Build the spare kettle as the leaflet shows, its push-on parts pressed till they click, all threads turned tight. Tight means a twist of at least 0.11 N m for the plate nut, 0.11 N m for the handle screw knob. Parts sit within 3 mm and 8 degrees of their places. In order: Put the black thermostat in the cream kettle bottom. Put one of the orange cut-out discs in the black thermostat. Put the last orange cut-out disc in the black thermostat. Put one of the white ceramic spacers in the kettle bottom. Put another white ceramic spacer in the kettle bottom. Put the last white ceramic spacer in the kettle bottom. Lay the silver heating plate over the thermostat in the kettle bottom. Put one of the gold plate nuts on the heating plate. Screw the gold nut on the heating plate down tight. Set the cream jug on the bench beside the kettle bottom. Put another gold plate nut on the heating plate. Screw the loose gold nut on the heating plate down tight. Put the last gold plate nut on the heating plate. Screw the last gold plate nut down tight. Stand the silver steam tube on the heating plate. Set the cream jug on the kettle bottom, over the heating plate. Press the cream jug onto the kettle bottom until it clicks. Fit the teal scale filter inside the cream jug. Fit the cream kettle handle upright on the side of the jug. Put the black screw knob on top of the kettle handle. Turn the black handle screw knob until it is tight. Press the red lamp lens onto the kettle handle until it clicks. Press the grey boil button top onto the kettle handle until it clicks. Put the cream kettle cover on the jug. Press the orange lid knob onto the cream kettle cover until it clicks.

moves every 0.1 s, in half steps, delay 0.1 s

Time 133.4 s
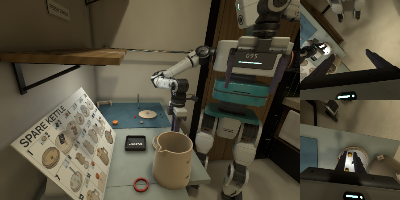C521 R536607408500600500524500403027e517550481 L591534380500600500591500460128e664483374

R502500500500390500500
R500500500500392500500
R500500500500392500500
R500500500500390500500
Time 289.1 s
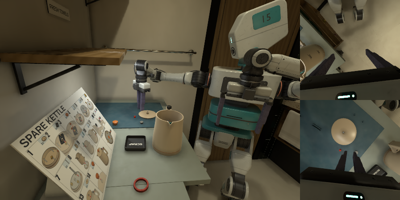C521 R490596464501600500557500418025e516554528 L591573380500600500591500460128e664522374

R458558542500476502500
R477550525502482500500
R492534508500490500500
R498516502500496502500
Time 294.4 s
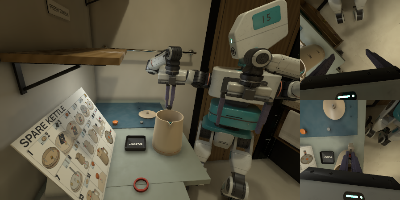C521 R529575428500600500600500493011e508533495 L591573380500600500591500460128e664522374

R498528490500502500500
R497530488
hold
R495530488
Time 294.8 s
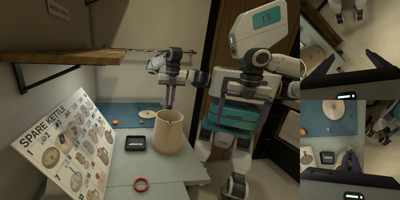C521 R529576428500600500600500492011e508533495 L591573380500600500591500459128e664522374

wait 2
R498522492
R498514494
R498508498
R498502500500500500511
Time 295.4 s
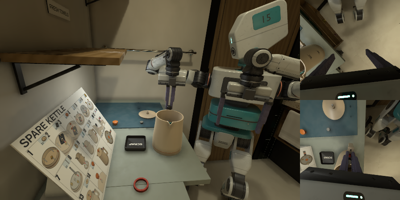C521 R529576427500600501600500492011e508533495 L591573380500600500591500460128e664522374

R498500502
hold
hold
hold
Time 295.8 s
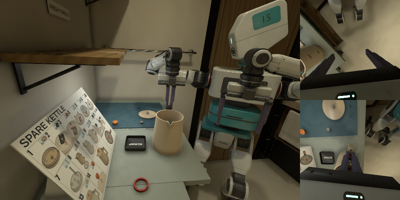C521 R529576428500600500600500493015e508533495 L591573380500600500591500460128e664522374

hold
R500498500
R500486498
R498474500498500500512
R492466508500502500500
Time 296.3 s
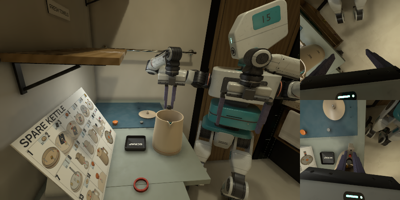C521 R529575428500600500600500492022e508533495 L591573380500600500591500460128e664522374

R481470519500506500500
R464496534500508500500
R448526545500508500500
R438554547500508500500
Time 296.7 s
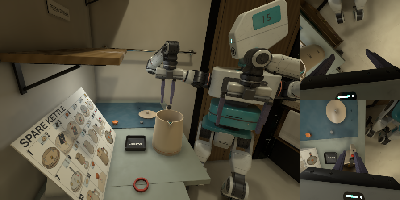C521 R525570432500600500599500489034e508533498 L591573380500600500591500460128e664522374

R436570543500510500500
R436576539500510500500
R436578537500508502500
R436578539502508502500
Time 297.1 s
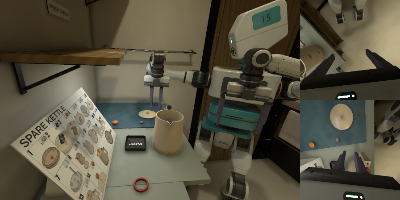C521 R511583441501600499598499482034e509544511 L591573380500600500591500460128e664522374

R436574539500508500500
R442570537500508500500
R452562532500508502500
R471548519
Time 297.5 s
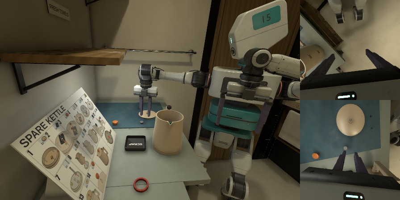C521 R497600450501600500597499476034e513550521 L591573380500600500591500460128e664522374

R490534506
R498518502
hold
hold
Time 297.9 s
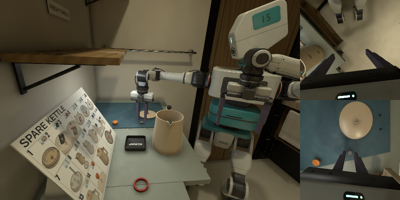C521 R494608452500600500597500474034e514551524 L591573380500600500591500460128e664522374

hold
hold
R500506498500502500500
R502514498
R502520500
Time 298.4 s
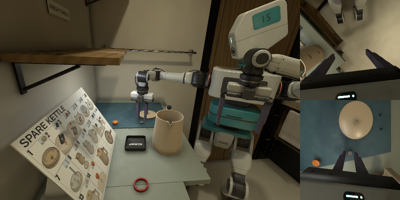C521 R494609452500600500596500473034e514551524 L591573380500600500591500460128e664522374

R500522500
R500516500
hold
hold
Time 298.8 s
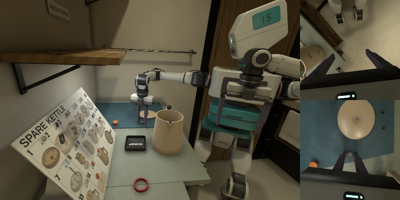C521 R494612452500600500596500473034e514551524 L591573380500600500591500460128e664522374

R500500500500500500466
hold
hold
hold
R500498500
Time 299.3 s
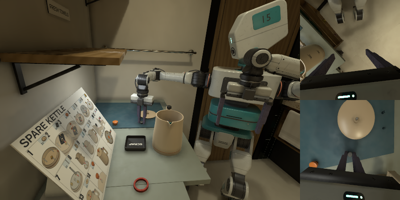C521 R494613452500600500596500473021e514551524 L591573380500600500591500460128e664522374

R500488500
R502472500
R514448493500502500500
R527430485500504500500
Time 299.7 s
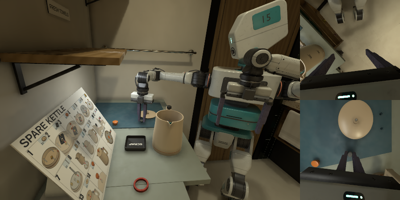C521 R494608452500600500596500473020e514551524 L591573380500600500591500460128e664522374

R545422474500504500500
R560422465
R564422465502504498500
R562420465
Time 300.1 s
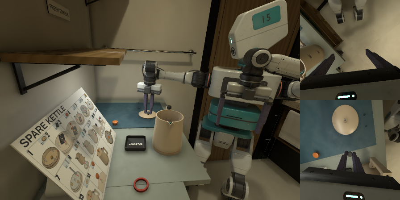C521 R505591446500600500596500471020e512548519 L591573380500600500591500460128e664522374

R560420465500504498500e487458449
R562422465500504500500e492446450
R566428463500504500500e493450444
R566442465e497456446
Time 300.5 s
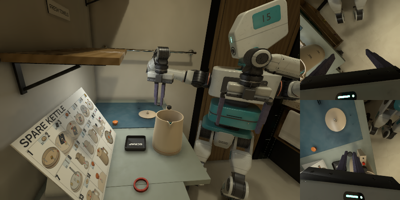C521 R519574438499600500595501468020e509539507 L591574380500600500591500460128e664522374

R555470469500502498500
R539496476
R521516487500502498500
R510524496
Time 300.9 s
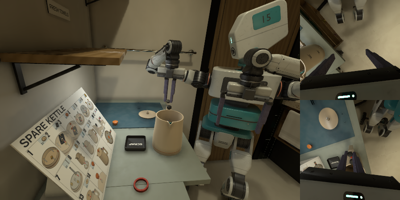C521 R529569432500600500594500466020e508532498 L591573380500600500591500460128e664522374

R502518500
hold
hold
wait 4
R500506498
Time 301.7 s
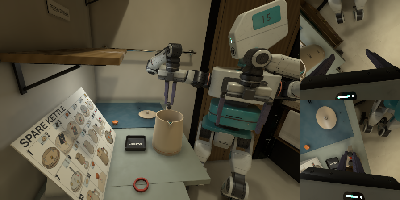C521 R530572432500600500594500466020e508533498 L591573380500600500591500460128e664522374

R500510498
R500514498
R500516498
R500520494
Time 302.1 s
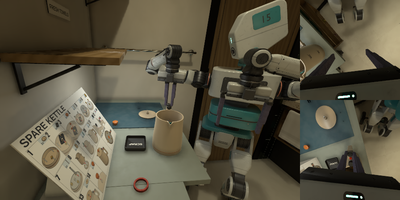C521 R530573432500600500594500466020e508533498 L591573380500600500591500460128e664522374

R499528488
R499528484
R497534482
hold
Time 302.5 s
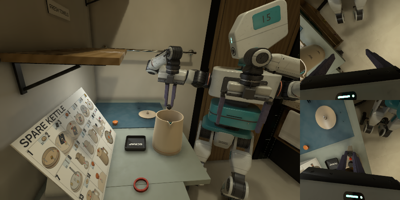C521 R530575432500600502594501466021e508533497 L591573380500600500591500459128e664522374

hold
hold
R499520488
R500512492
R500506498
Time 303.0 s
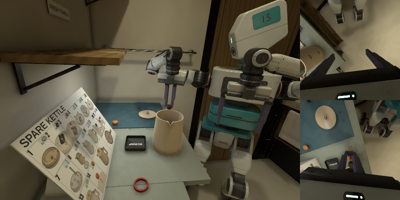C521 R530575432500600502594501466020e508534497 L591573380500600500591500460128e664522374

R500498500496502498512
R500496502
R500496502498500500500
hold
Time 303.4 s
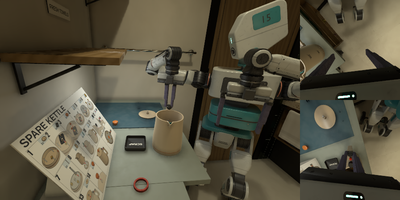C521 R530575432500600500594500465020e508534498 L591573380500600500592500460128e664522374

R502498500
hold
R500498500
R500488500
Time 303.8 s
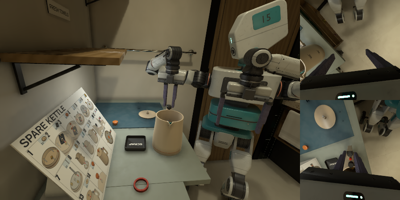C521 R530575432500600500594500465032e508534499 L591573380500600500591500460128e664522374

R498476500500502500500
R488470503504514498500
R474470507508524498500
R458478510508530496500e502488504
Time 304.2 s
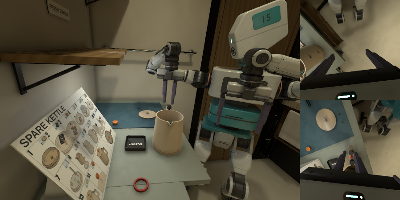C521 R528569432501600502591500459032e508533497 L591573380500600500591500460128e664522374

R449486515508534496500e507478516
R445496521508536496500e507482522
R449506527508536496500e505494524
R464530538504534498500e502520538
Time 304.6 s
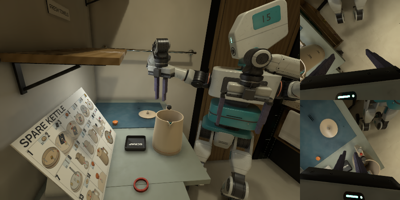C521 R517567436506600507578499437032e509529500 L591573380500600500591500460128e664522374

R478552549500534500500
R495570558498532504500
R507578560496532506500
R508562548496524506500
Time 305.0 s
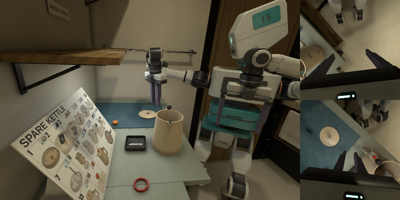C521 R514579447507600505559500419032e510539511 L591573380500600500591500460128e664522374

R504540536498516504500
R500530532500514504500e514532533
R498528532498514504500e518528539
R494530540500514500500e522526543
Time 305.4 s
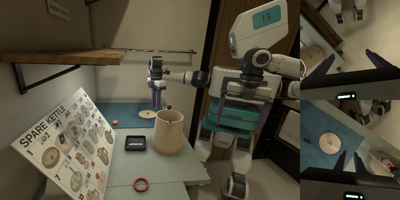C521 R514588455504600502548500412032e513552521 L591573380500600500591500460128e664522374

R483528565504516492500e533520556
R468522586507518484500e539502562
R456508590509518482500e535480554
R454506578507516484500e528470541
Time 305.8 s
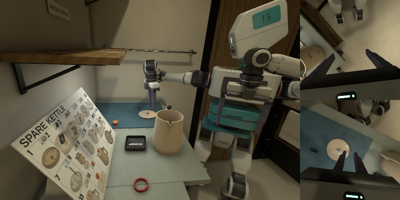C521 R509594471512599504536499407032e520555533 L591573380500600500591500460128e664522374

R463524558505514486500e522466531
R476540537505510488500e513470519
R489540519504506492500e506476508 Le500502500
R498528506502504496500e504482504
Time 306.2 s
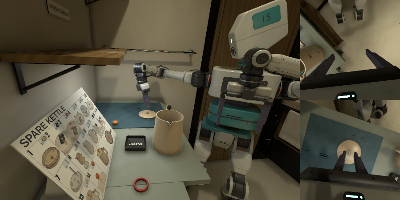C521 R502599482523597506527499404032e525549540 L591573380500600500591500460128e664522374

R502514500e502492502
Re500498500
hold
R500500500
hold
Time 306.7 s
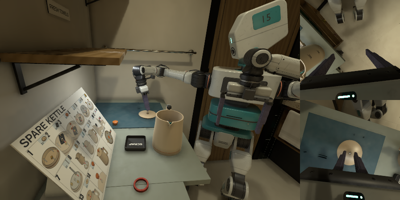C521 R502602482524597506526500403032e526546541 L591573380500600500591500460128e664522374

hold
R500506500
R500512500e504488504
R500524500e504482504
R502530500
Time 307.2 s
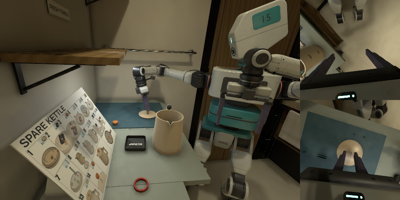C521 R502604482524597506526500403032e526545541 L591573380500600500591500460128e664522374

R502530500
R500524500
R500514500500502502500
R500506500
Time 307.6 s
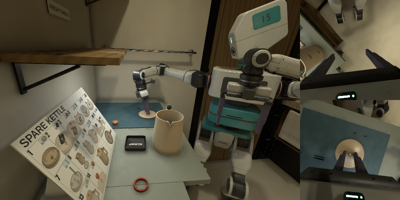C521 R503610482524597506526500403032e526544541 L591573380500600500591500460128e664522374

hold
hold
R500500500500500500468
hold
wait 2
